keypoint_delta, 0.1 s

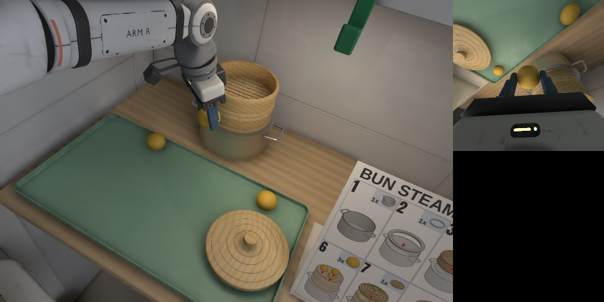R 17 436 522, 21 97 11, -46 0 89, 48. Camera 1432, 9 72 69, 99 -13 0

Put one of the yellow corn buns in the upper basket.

R505472551495500495512500493
